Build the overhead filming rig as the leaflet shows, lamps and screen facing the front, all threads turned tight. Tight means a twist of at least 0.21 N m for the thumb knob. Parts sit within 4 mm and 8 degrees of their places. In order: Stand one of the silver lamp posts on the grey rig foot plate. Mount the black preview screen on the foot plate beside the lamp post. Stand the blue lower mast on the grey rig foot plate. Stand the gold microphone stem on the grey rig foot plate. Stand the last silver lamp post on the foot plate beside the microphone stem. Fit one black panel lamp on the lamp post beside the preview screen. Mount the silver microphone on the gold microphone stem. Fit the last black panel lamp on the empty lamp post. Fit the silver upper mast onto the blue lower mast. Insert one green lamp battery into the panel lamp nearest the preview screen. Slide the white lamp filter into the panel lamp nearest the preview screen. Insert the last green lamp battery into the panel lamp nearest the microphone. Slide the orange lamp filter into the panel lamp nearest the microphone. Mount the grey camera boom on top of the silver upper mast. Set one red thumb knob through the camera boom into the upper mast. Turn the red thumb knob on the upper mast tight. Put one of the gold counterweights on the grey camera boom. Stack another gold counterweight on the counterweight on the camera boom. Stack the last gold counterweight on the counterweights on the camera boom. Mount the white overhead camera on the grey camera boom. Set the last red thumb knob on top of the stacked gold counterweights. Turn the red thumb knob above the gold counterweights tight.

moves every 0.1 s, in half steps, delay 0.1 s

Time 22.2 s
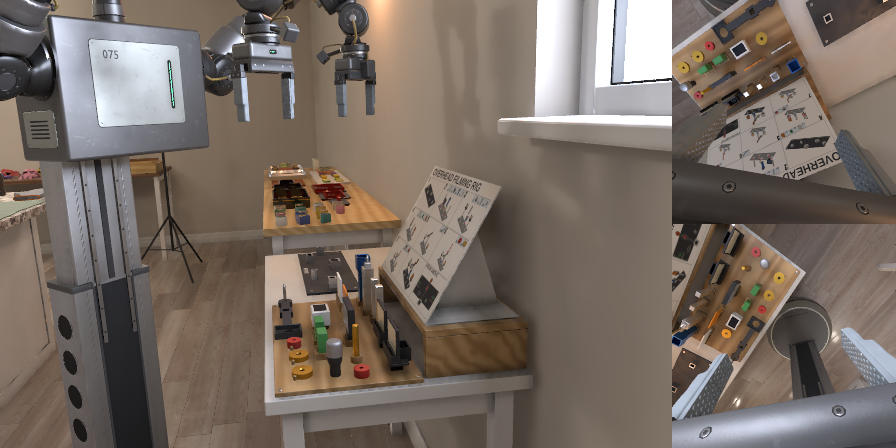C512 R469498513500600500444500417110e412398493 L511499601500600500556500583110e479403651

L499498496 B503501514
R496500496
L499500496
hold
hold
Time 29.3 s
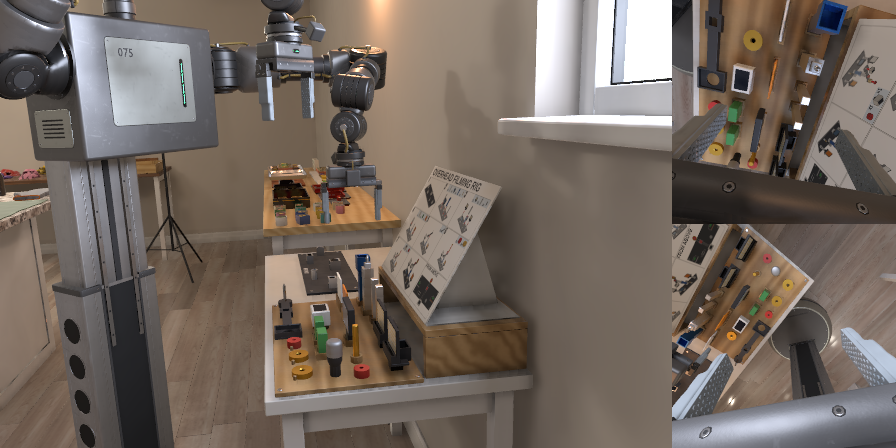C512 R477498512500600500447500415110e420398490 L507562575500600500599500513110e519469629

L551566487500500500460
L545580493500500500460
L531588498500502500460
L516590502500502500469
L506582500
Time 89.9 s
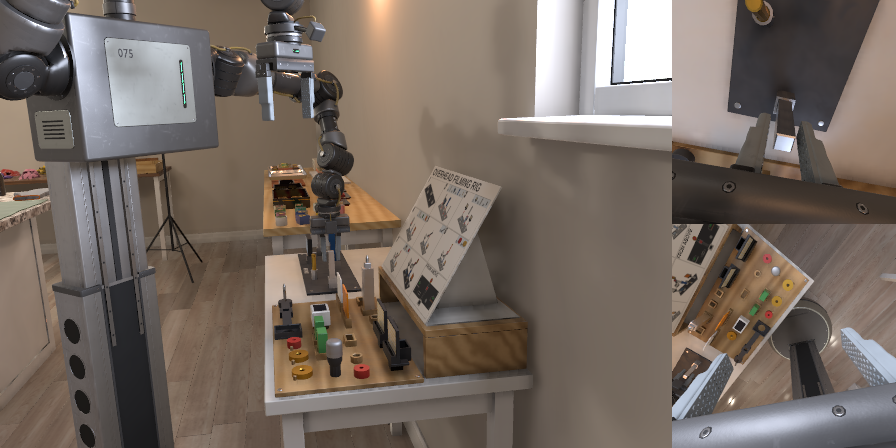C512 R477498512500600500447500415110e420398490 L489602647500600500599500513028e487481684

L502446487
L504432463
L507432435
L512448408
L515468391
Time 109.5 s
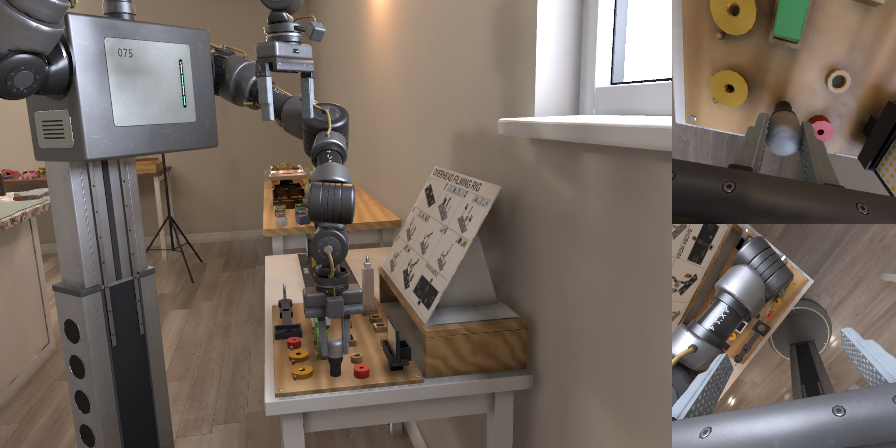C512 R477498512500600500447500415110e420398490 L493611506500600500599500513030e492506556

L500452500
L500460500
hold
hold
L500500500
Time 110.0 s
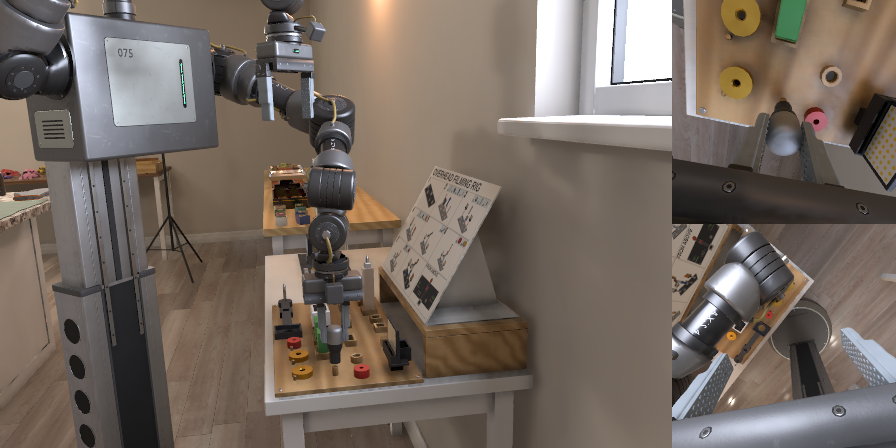C512 R477498512500600500447500415110e420398490 L493605506500600500599500514030e496502558

hold
L500484508e513482502
L500462520e529468519
L500444547
L501442579
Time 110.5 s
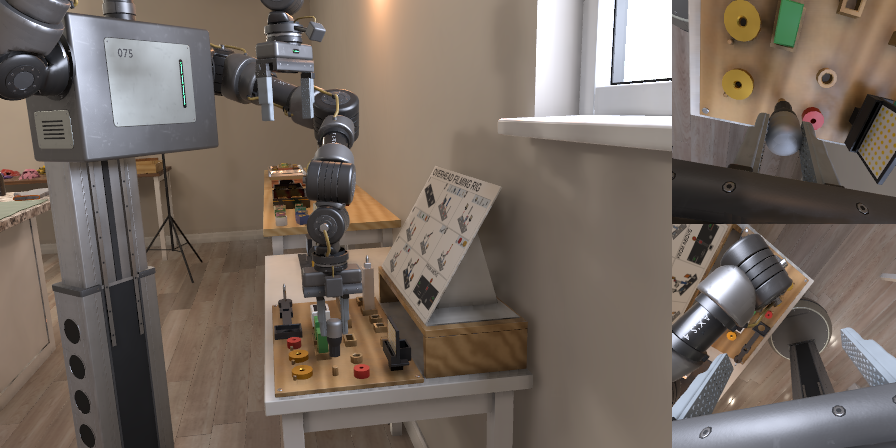C512 R477498512500600500447500415110e420398490 L493599510500600499599500513030e501497562

L502448603501500501500
L501456615
L501464617
L500472622e544474604
L500476622
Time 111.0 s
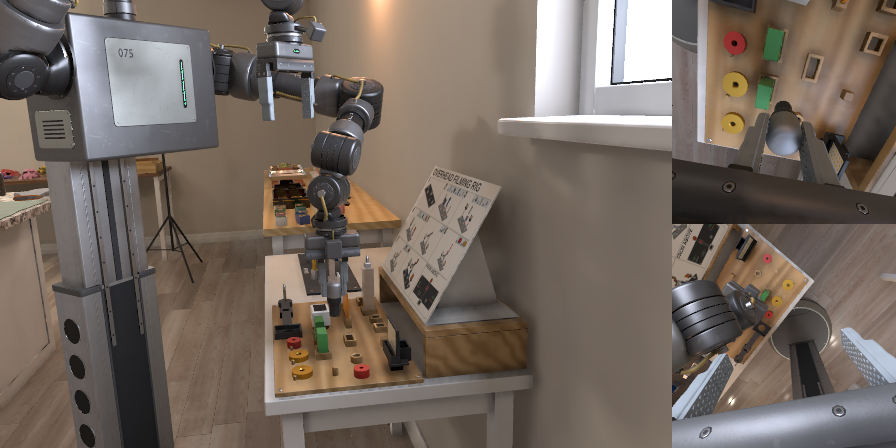C512 R477498512500600500447500415110e420398490 L494589537500600500599500513030e514491586

L500476622
L500478622
L500480622
L500482622
L500484622
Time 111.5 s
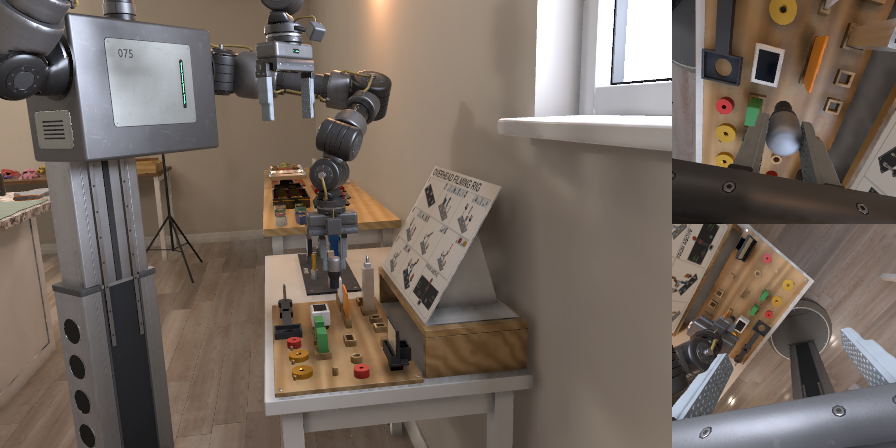C512 R477498512500600500447500415110e420398490 L493583566500600500599500513030e519487614

L500484622e491480621
L498486620e483478621
L497488622
L496490623
L494490624
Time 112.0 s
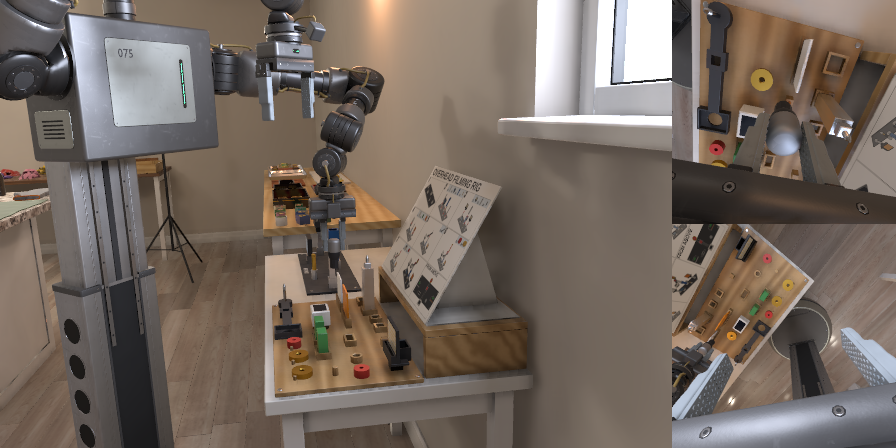C512 R477498512500600500447500415110e420398490 L493580596500600500599500513030e514482646

L491490621
L487492620
L484494620
L479496620
L474498618
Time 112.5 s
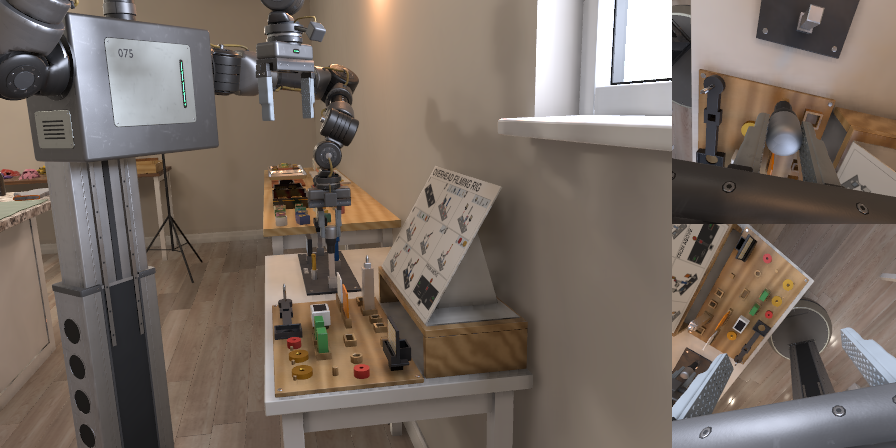C512 R477498512500600500447500415110e420398490 L490578625500600500599500513030e494477677

L469500618501498499500
L465502617
L462504616e381466575
L460510615e380468565
L462522608e397476548
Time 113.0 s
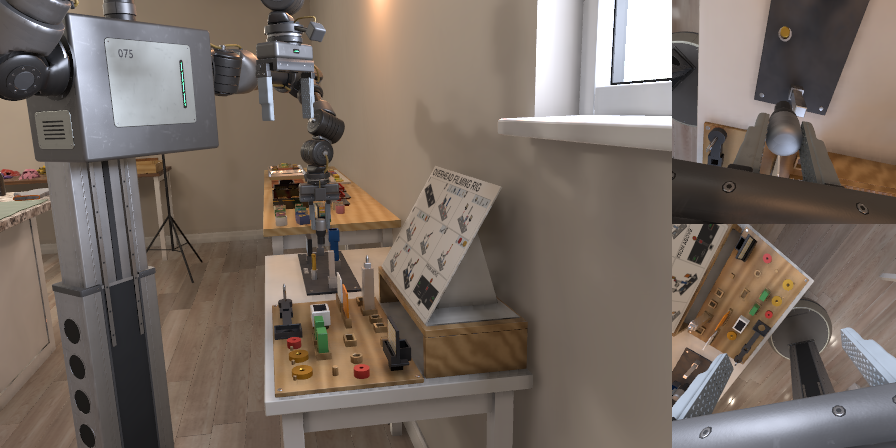C512 R477498512500600500447500415110e420399490 L481580654500600501599500514030e466470698

L464536598e426482532
L473546576e471492513
L486548544e511496495
L495536515
L498518504
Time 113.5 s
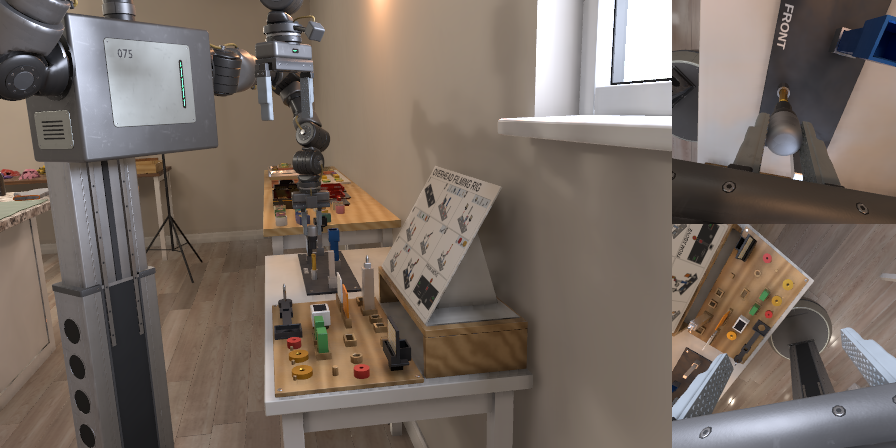C512 R477498512500600500447500415110e420398490 L475589669500600500599500514030e460467701

L500504500
hold
hold
hold
hold
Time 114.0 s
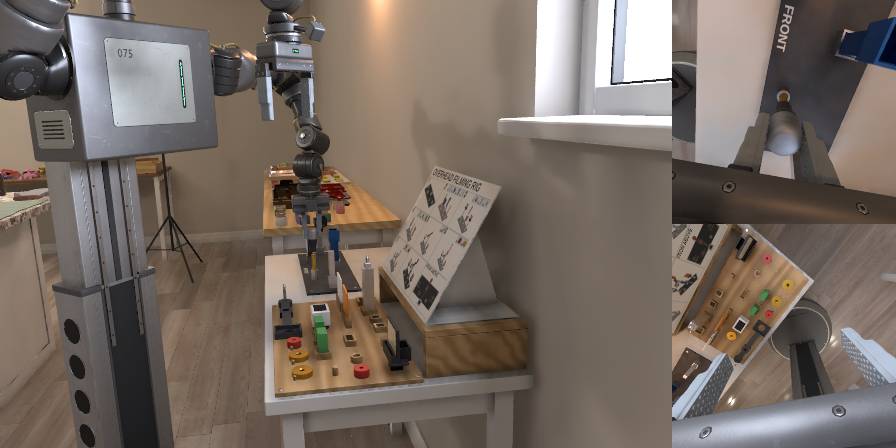C512 R477498512500600500447500415110e420398490 L475590669500600501599500514030e461468701

L502500496
hold
hold
hold
L499500499
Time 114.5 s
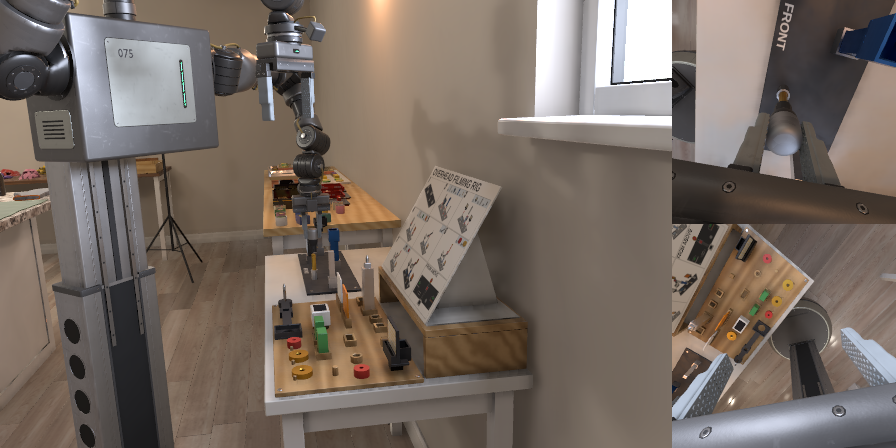C512 R477498512500600500447500415110e420398490 L475590669500600501599500514030e461468700

L499502499
L497506500497502500500e510498496
L499510501e514498495
L499512501e516500493
L500512500e516506493
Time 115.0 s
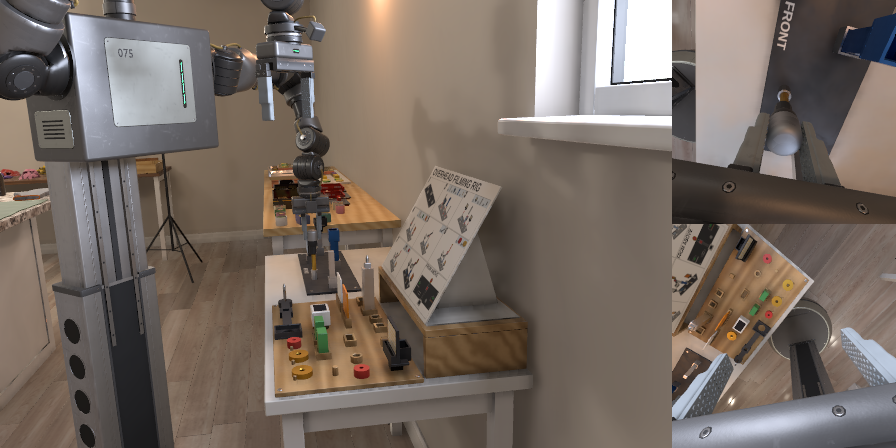C512 R477498512500600500447500415110e420398490 L475592669500600499599500513030e464468699

L500510500e517504492
L499512499e517504492
L499512499e516506493
L497512500e517508492
L499512501e517506492
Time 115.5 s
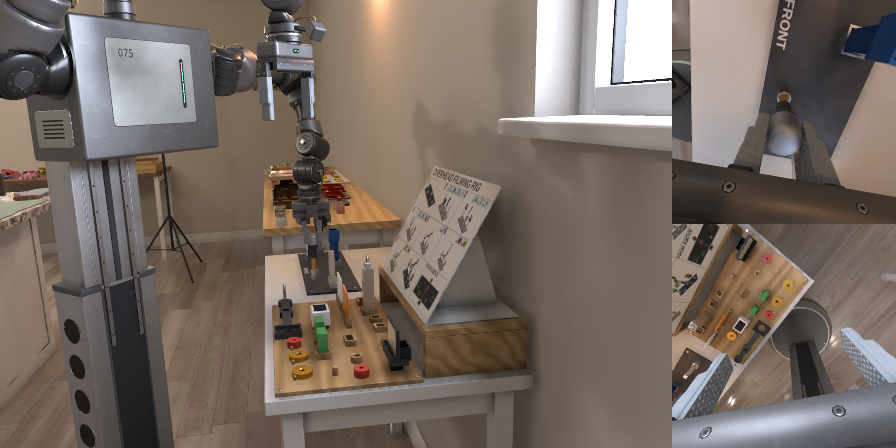C512 R477498512500600500447500415110e420398490 L475595669500600499599500513030e468469698

L499512501e517504492
L497512500
L499508499
hold
hold
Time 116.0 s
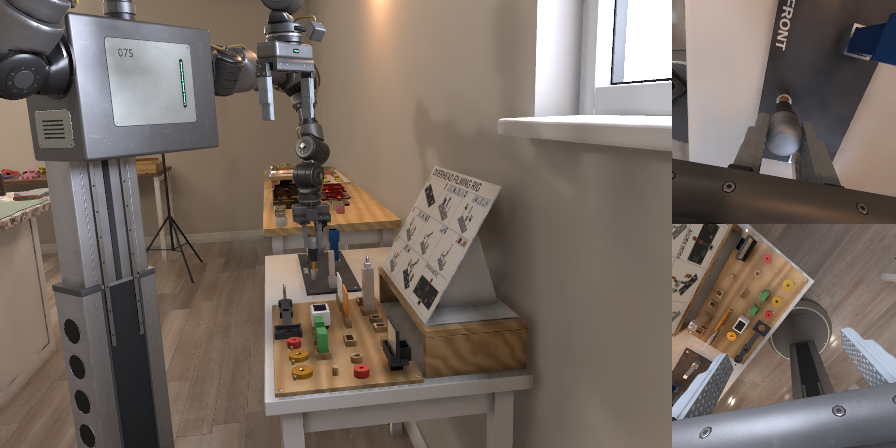C512 R477498512500600500447500415110e420398490 L475597669500600499599500513030e470470696

hold
L499500501500500500513
hold
hold
hold
hold
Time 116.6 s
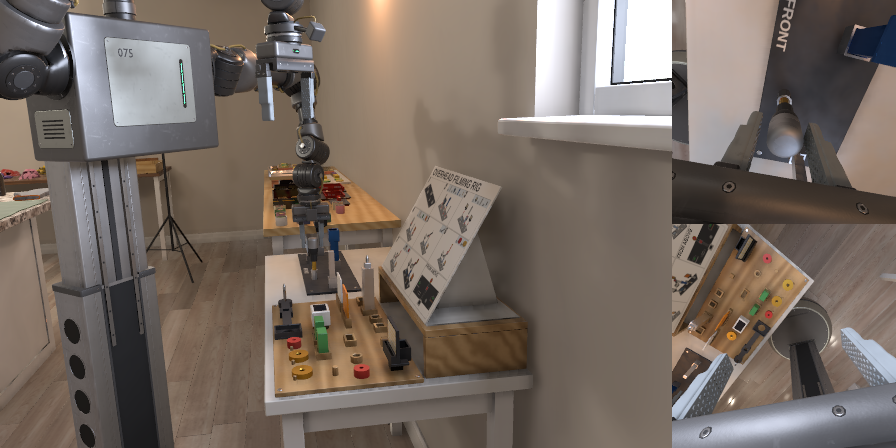C512 R477498512500600500447500415110e420398490 L475597669500600499599500513043e470470696

hold
L500498497
Re499500501 L499480499e491484505
L500454497
L505432479
L513428447
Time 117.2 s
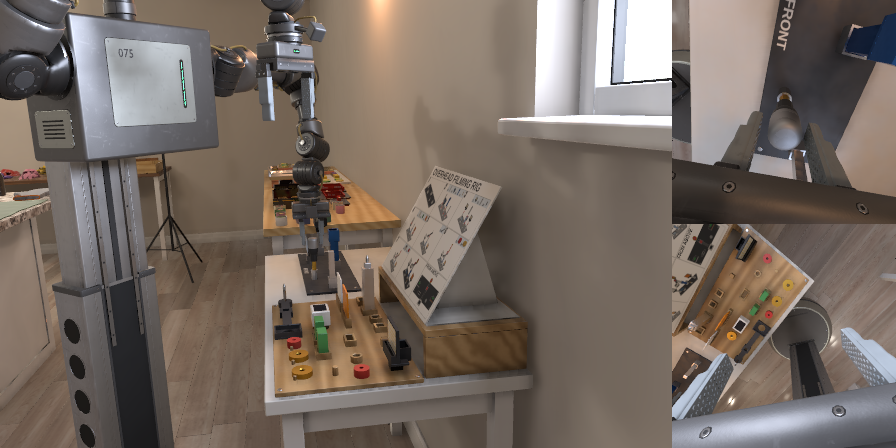C512 R477498512500600500447500415110e420398490 L475592669500600499599500513043e466465698

L521444414
L530468395
L534488382
L534498379
L533504381
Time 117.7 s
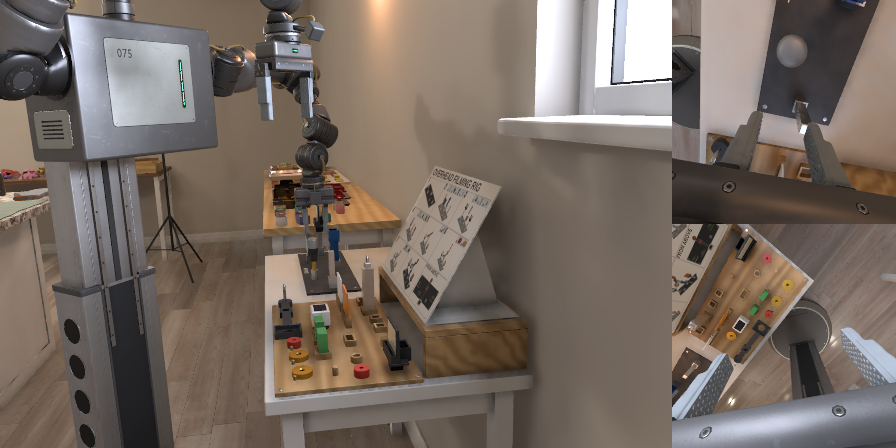C512 R477498512500600500447500415110e420398490 L481582647501600499599499513043e477472692

L530504381
L531504382
L530506383e593546395
L533508381e589540385
L534508382501500501500e581532379
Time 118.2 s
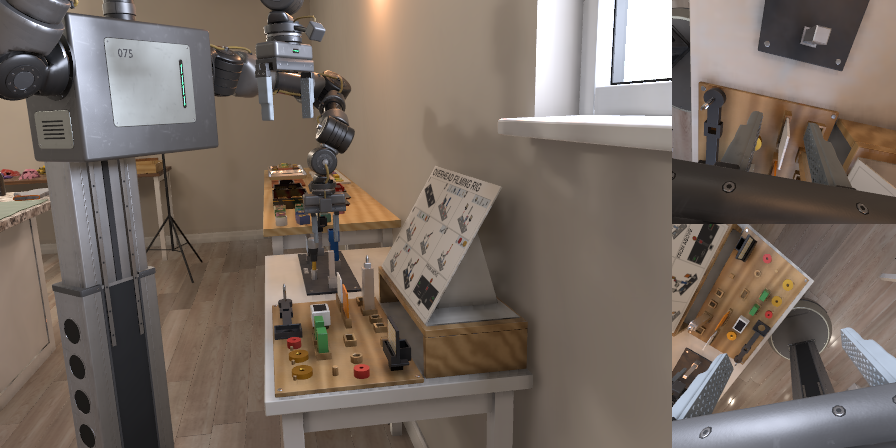C512 R477498512500600500447500415110e420398490 L489584618500600499599500513043e500485669

L533508383e568528377
L533508386e557520377
L533508386
L533508383
L533510383
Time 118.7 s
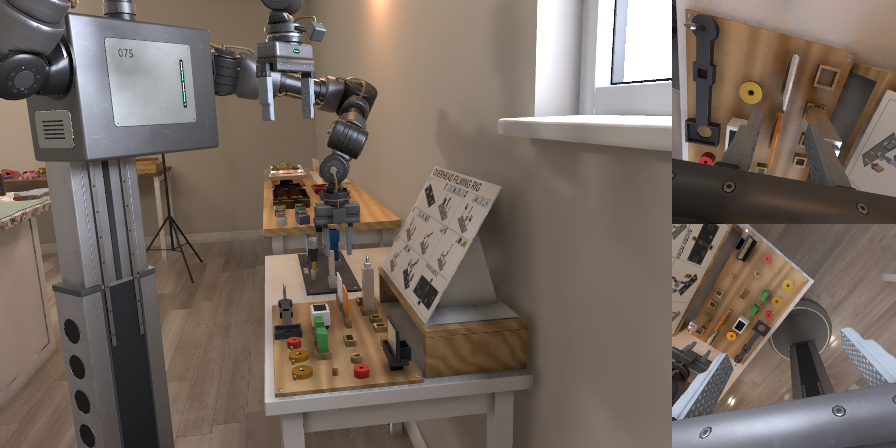C512 R477498512500600500447500415110e420398490 L497586590500600500599500513043e514491640

L534510385
L534512385
L534512385
L534512382e503506384
L534512385
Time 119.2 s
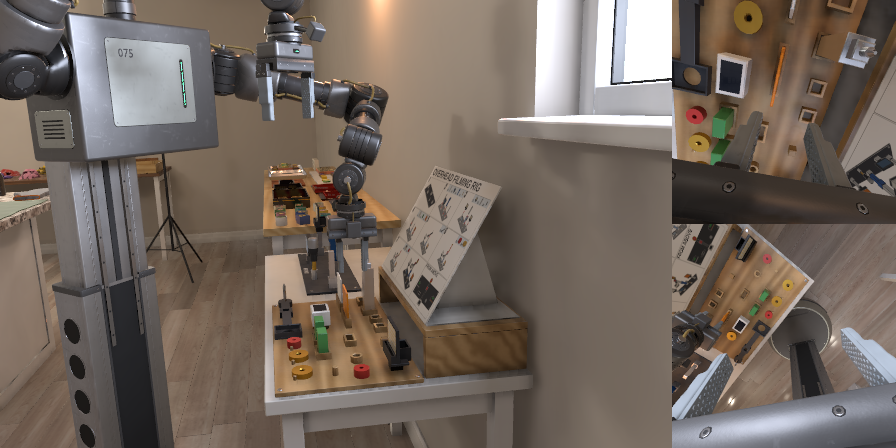C512 R477498512500600500447500415110e420398490 L506589562499600500599501513043e517494613

L535512383
L537514385
L537514385
L537514388
L535514389
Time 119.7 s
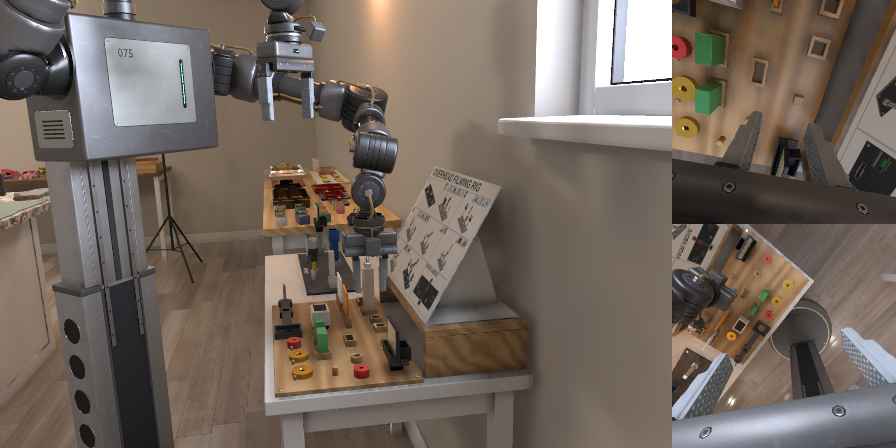C512 R477498512500600500447500415110e420398490 L515592534499600500599501513043e513496585

L534514393
L529514412501500499500
L523512434
L514508462
L507504485
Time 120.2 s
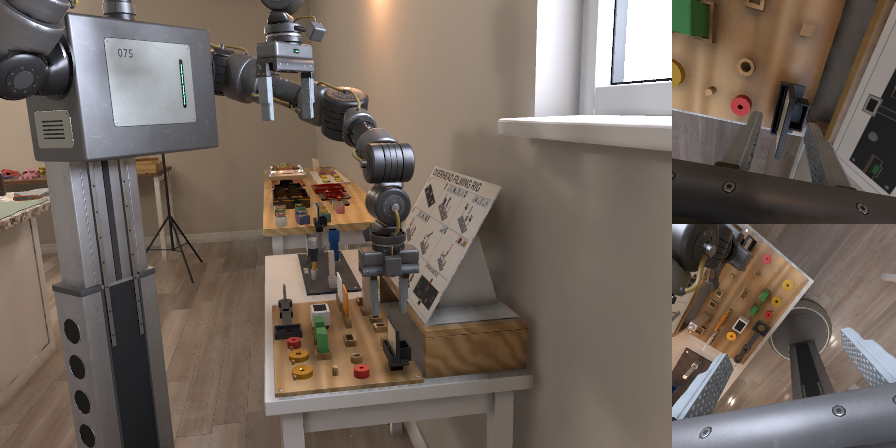C512 R477498511500600500447500415110e420398490 L522595512499600501599501513043e499498560

hold
hold
hold
hold
L499500499
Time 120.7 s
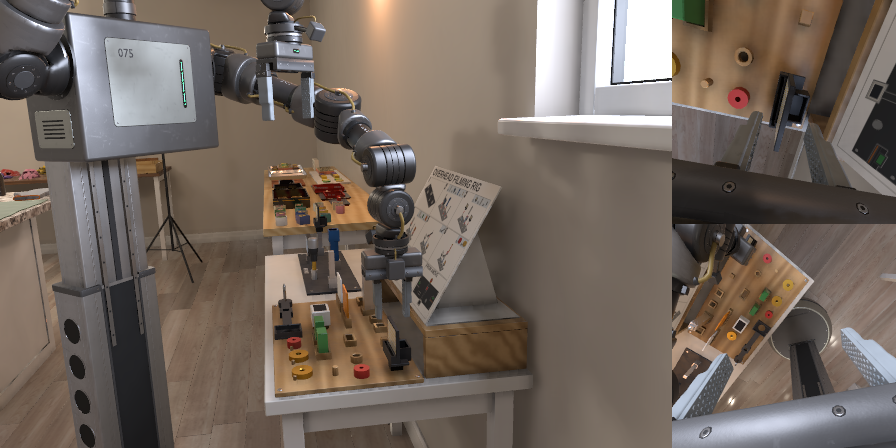C512 R477498512500600500447500415110e420398490 L522596511500600501599500513043e499498559

L497500500
hold
hold
hold
hold
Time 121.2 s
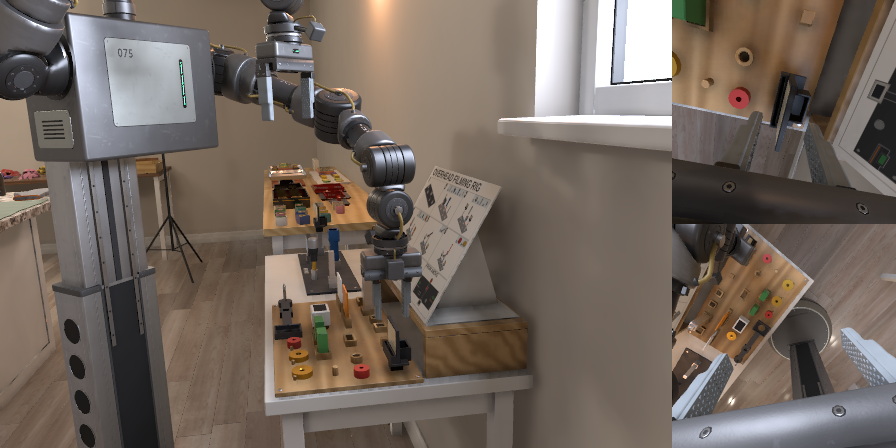C512 R477498512500600500447500415110e420398490 L522596511500600501599500513043e499498560

L500500500500500500477
hold
hold
hold
hold
hold
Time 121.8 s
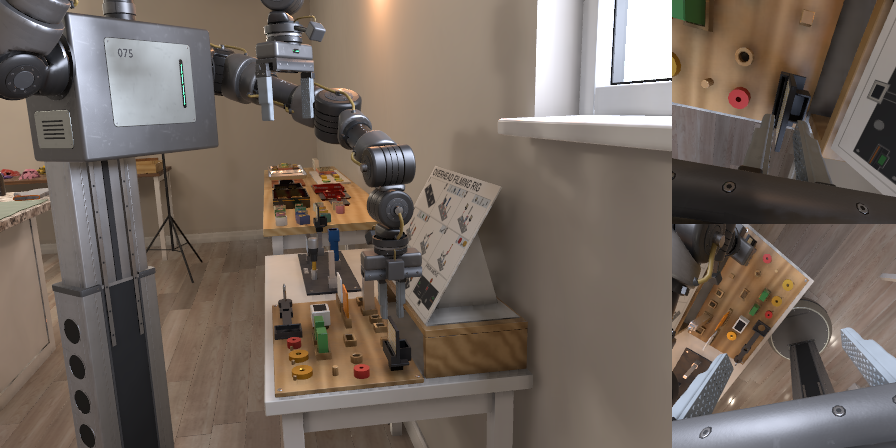C512 R477498512500600500447500415110e420398490 L522596511500600501599500513020e499498560

hold
L500516500499500499500
L501538499
L501552499
L500548497
L500532497
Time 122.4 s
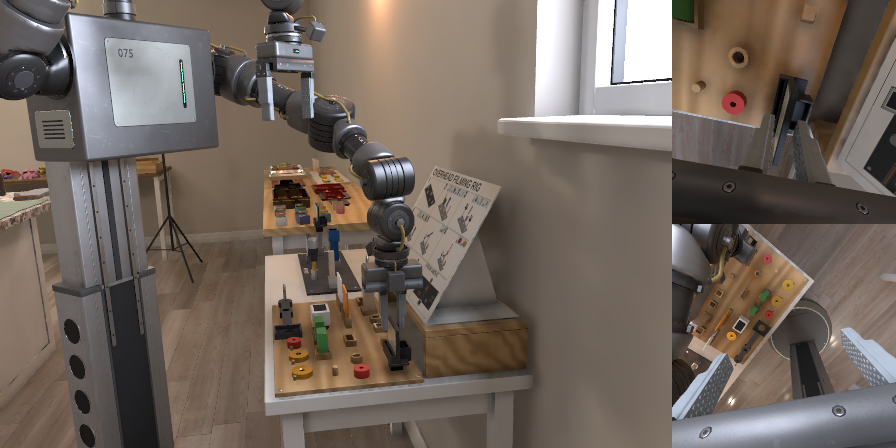C512 R477498512500600500447500415110e420398490 L522604511500600500599500513020e493504556

L499516499
L500504500
hold
hold
hold
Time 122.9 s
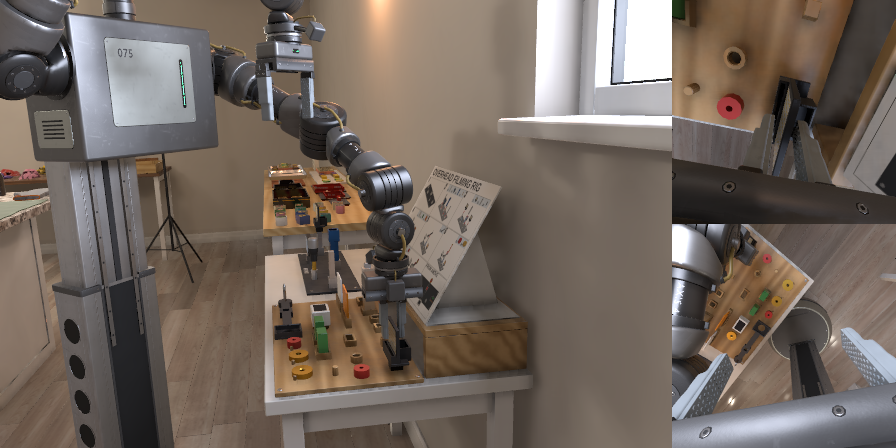C512 R477498512500600500447500415110e420398490 L522606511500600500599500513020e491506554

L500498500500500500480
hold
L500500500
hold
hold
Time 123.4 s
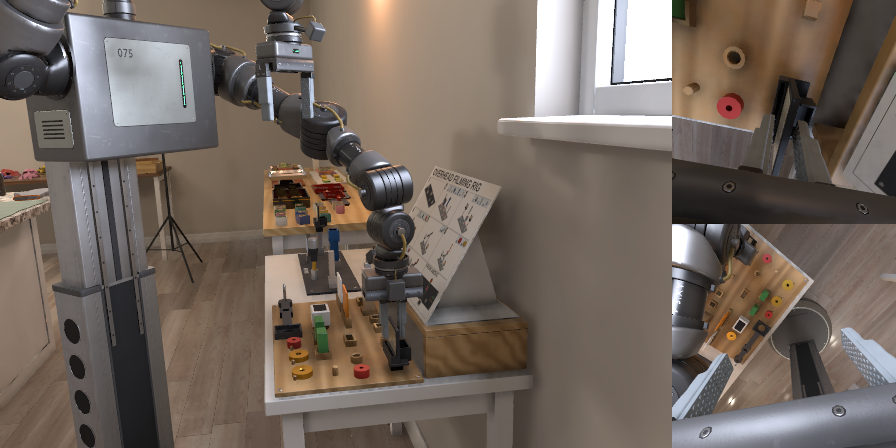C512 R477498512500600500447500415110e420398490 L522606511500600500599500513014e491506554

hold
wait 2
L500498500
L500480500
L500456500
L500452500
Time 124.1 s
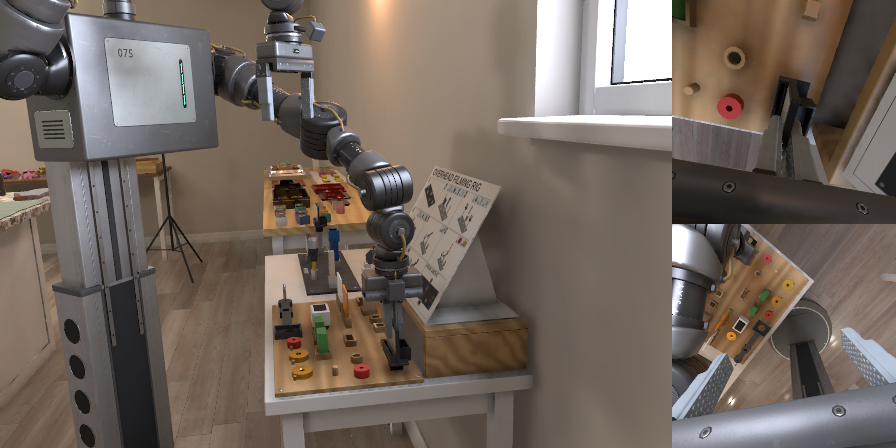C512 R477498512500600500447500415110e420398490 L522604511500600500599500513006e495503557

L499472501
hold
hold
L491488522e534486539
L480474549e562478579
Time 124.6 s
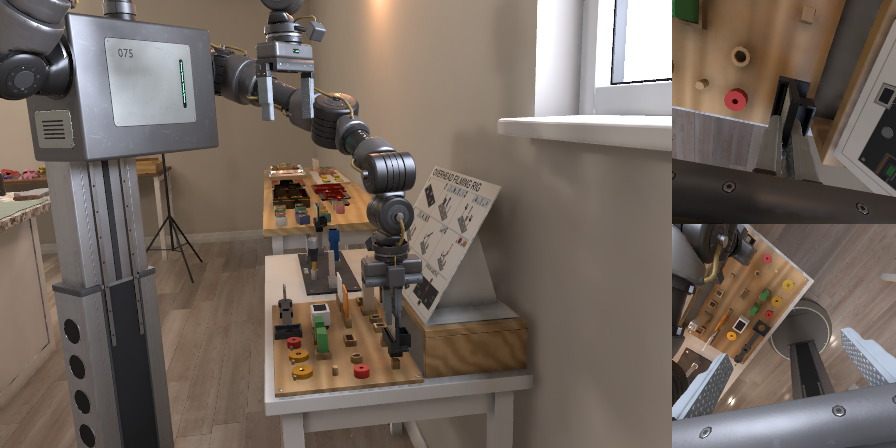C512 R477498512500600500447500415110e420398490 L522599511500600500599500513006e499500560

L474460583e579472618
L466456601e569480628
L462454611e558480627
L459456611e545476620
L459456611e537466611
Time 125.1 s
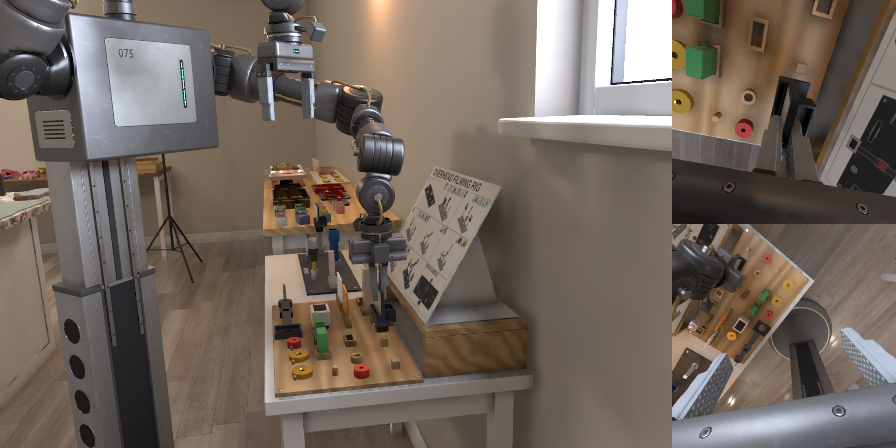C512 R477498512500600500447500415110e420398490 L515589532501600499599499513006e514494590

L459460614e530460607
L462462616e521464604
L466466621e513472606
L470468622e509462608
L472470621e503456605
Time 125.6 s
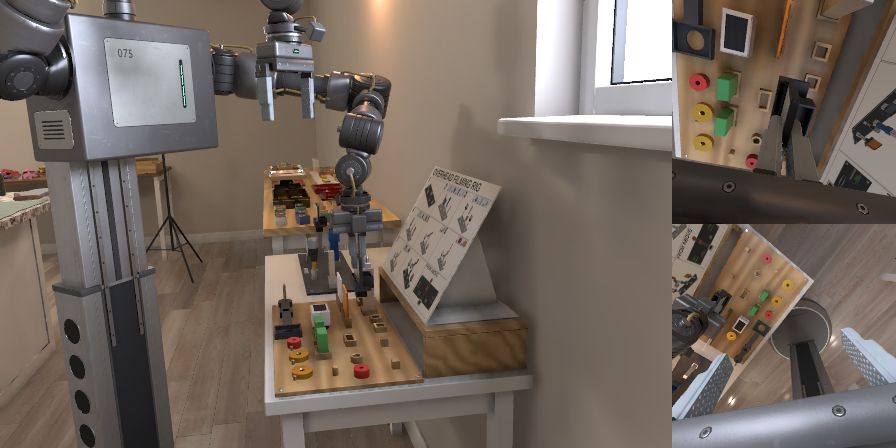C512 R477498512500600500447500415110e420398490 L506580559501600500599499513006e519486616

L473474622e494462610
L476478620
L480482621
L483484624
L483488624
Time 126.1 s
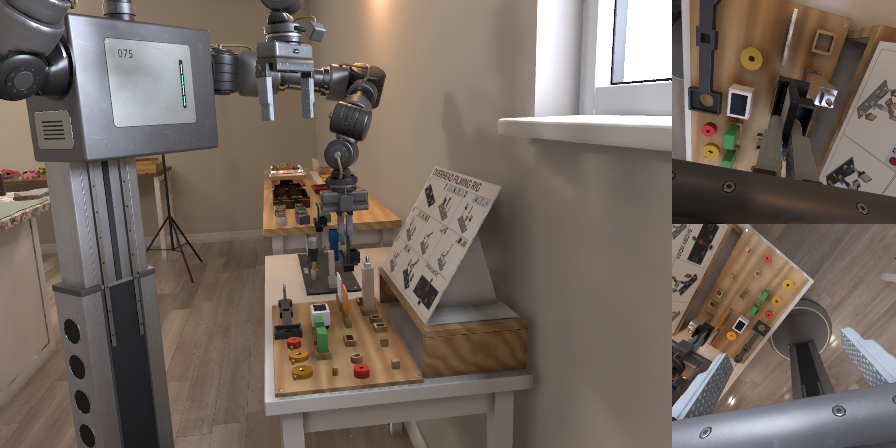C512 R477498512500600500447500415110e420398490 L500575589500600500599500513006e515480645

L481490625
L480494624
L479498623
L476502620
L474506618
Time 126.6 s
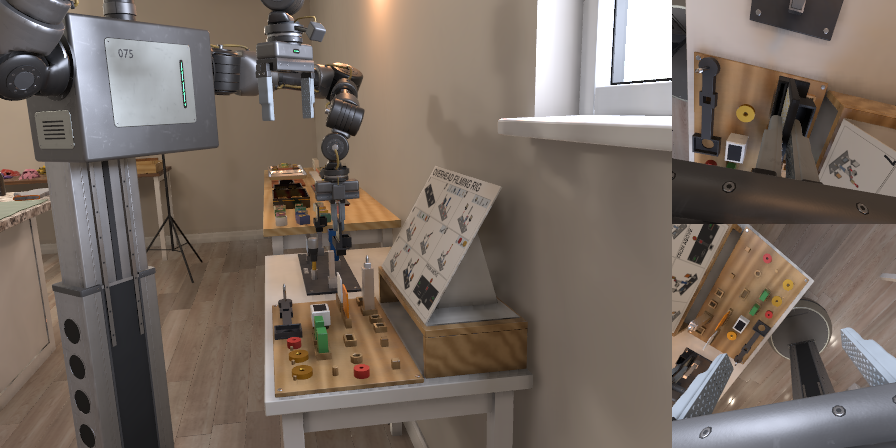C512 R477498512500600500447500415110e420398490 L495573619500600500599500513006e496476676

L473512617
L475514610
L478516587
L486514560
L494508531
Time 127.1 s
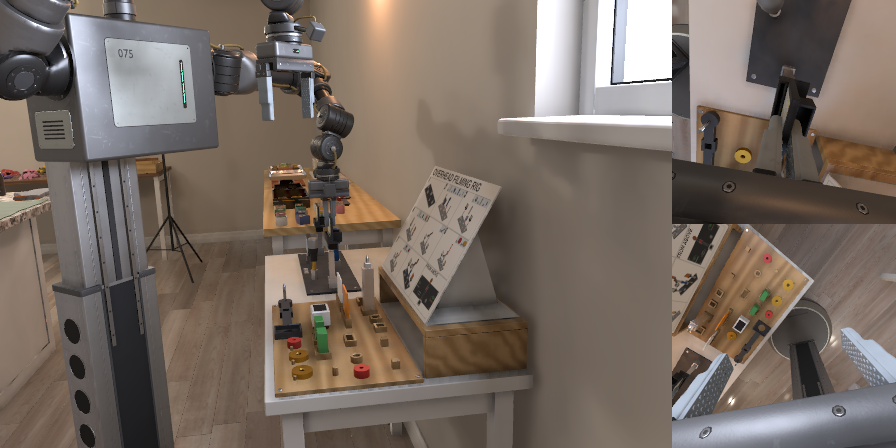C512 R477498512500600500447500415110e420398490 L489576644500600500599500513006e475471693

hold
L500500500
hold
hold
L499500499
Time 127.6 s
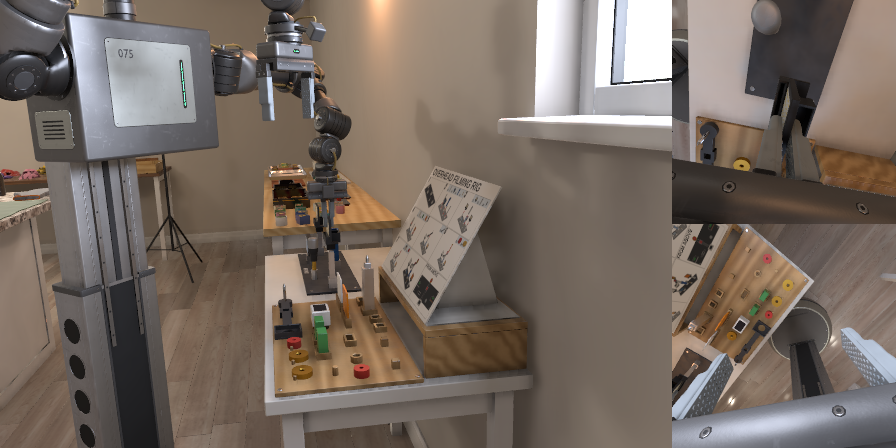C512 R477498512500600500447500415110e420398490 L489577647500600500599500513006e474471694

L500504497
L500508497
L500512500
L500512500
L500512500
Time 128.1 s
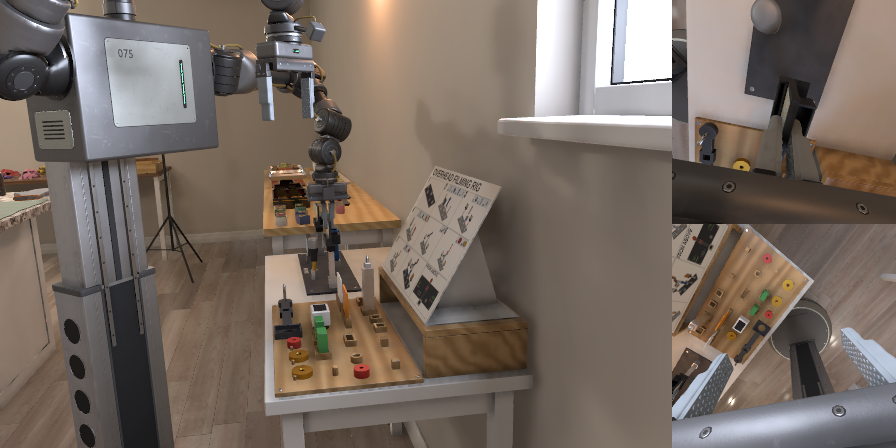C512 R477498512500600500447500415110e420398490 L489579647500600500599500513006e475472693

L497510500
L497512500
L499512499
L501512499
L501510499
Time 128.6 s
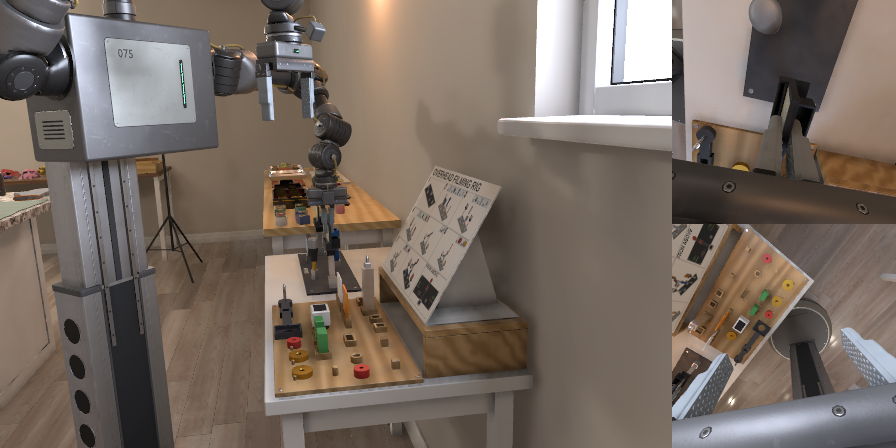C512 R477498512500600500447500415110e420398490 L489582647500600500599500513006e477472692

L500510500
L499510501
hold
hold
hold
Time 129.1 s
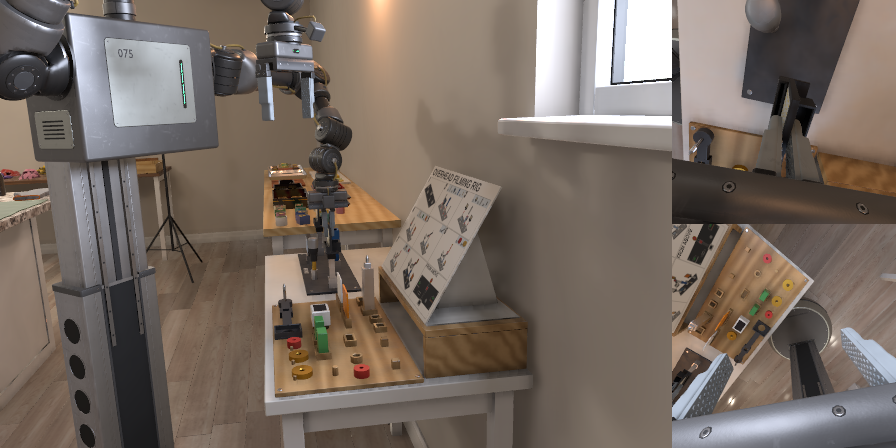C512 R477498512500600500447500415110e420398490 L489584647500600500599500513006e478473692

L500502500500500500540
hold
hold
hold
hold
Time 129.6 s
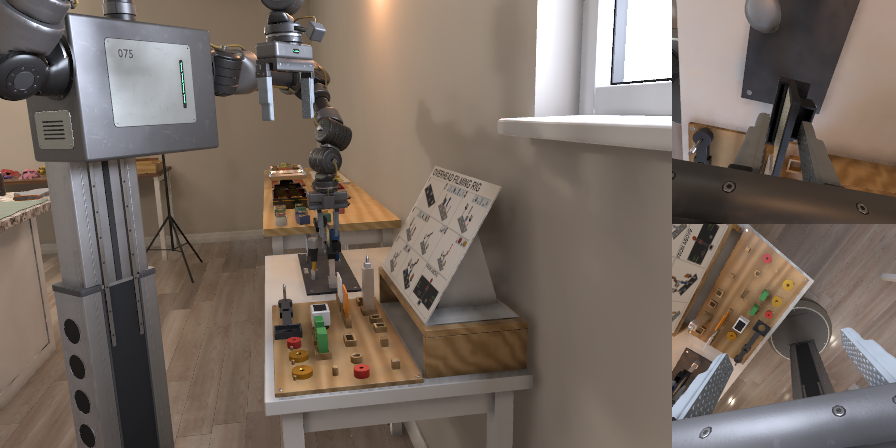C512 R477498512500600500447500415110e420398490 L489585647500600500599500513044e478473692

hold
hold
hold
hold
L499484499
L499460499
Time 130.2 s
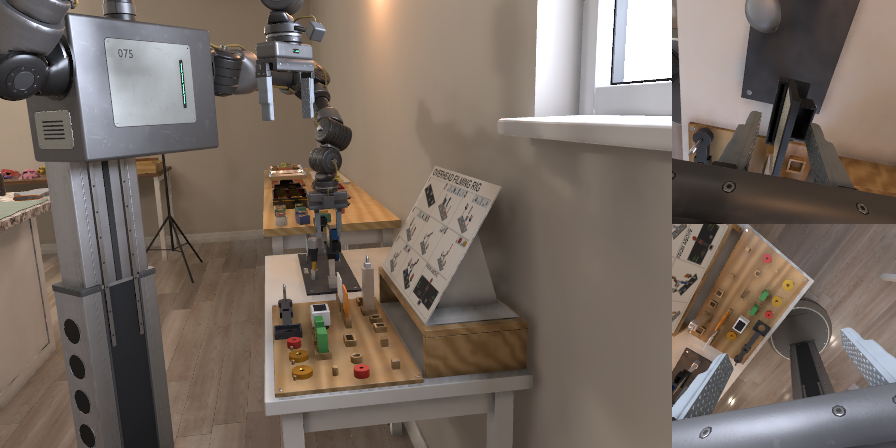C512 R477498512500600500447500415110e420398490 L489585647500600500599500513046e478473692

L503442483
L508438459
L516450430
L526470409
L537492396
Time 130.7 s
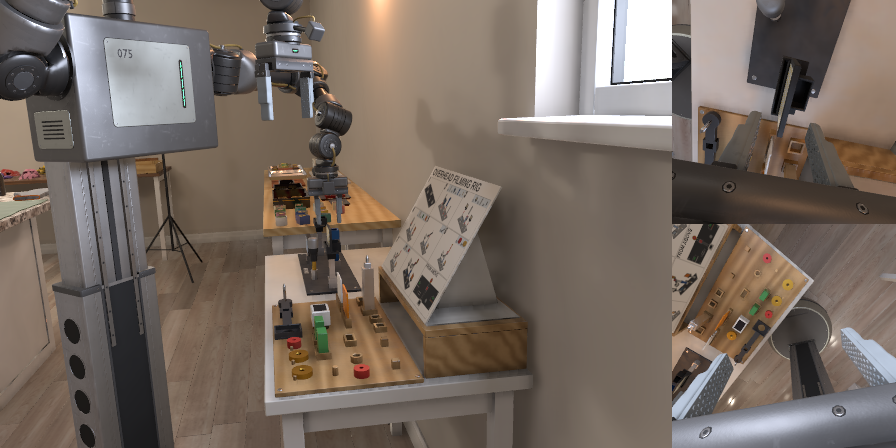C512 R477498512500600500447500415110e420398490 L490572638501600500599499513046e483473688

L542506396e600522405
L546516398e594516402
L549520401e583518396
L548524402
L548524402
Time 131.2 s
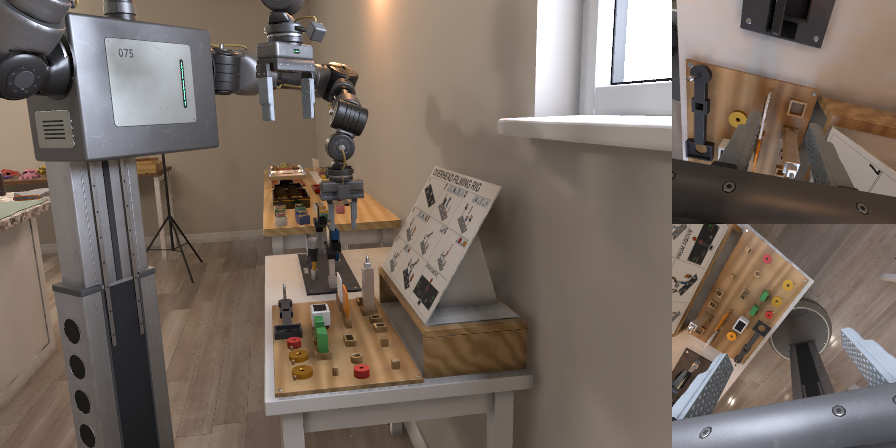C512 R477498512500600500447500415110e420398490 L502575613500600500599500513046e505478665

L546526406
L545524411500500500500
L536522425
L525516443
L514510468
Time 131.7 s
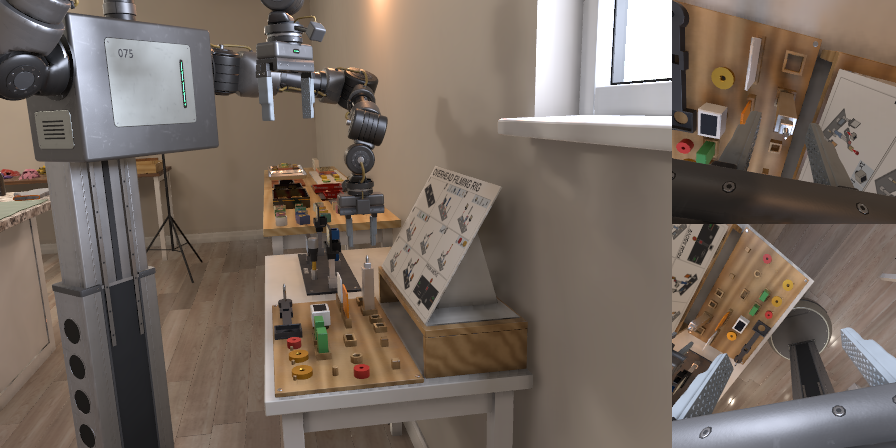C512 R477498512500600500447500415110e420398490 L512581592500600500599500513046e514484644

L506504486
hold
hold
hold
L500520500
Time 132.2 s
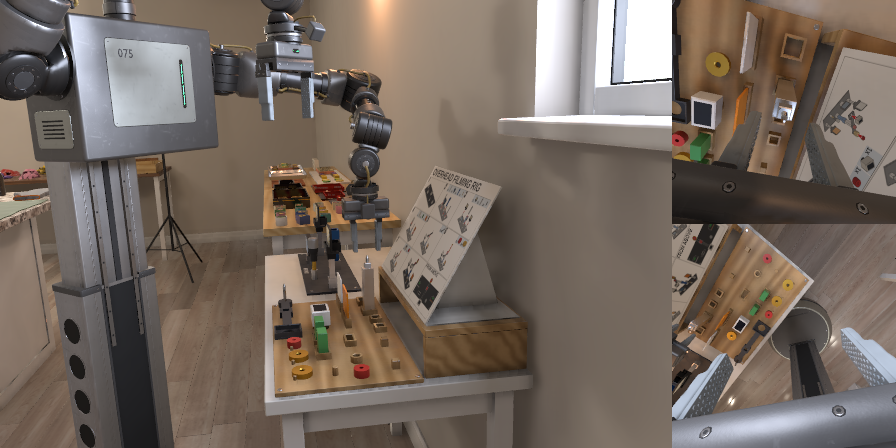C512 R477498512500600500447500415110e420398490 L513582589500600500599500513046e515484643

L500542500e500516492
L500566500
L501574501
L500568500
L500550500
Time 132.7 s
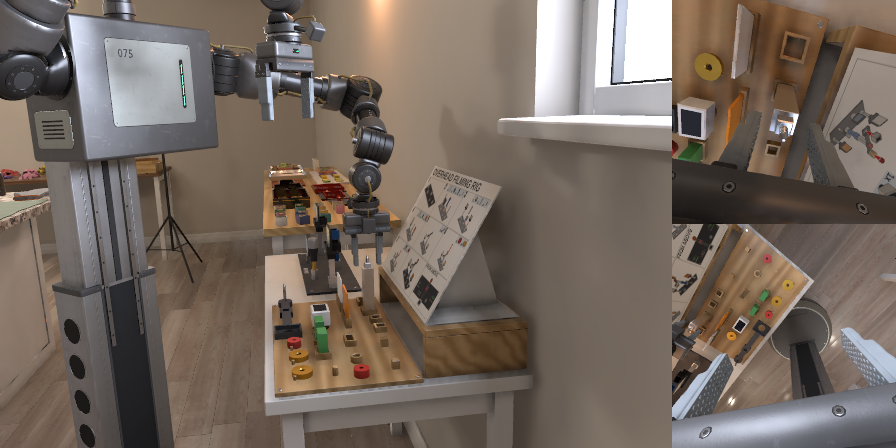C512 R477498512500600500447500415110e420398490 L514594590500600500599500513046e514492639

L500524500
L499508501
hold
hold
hold
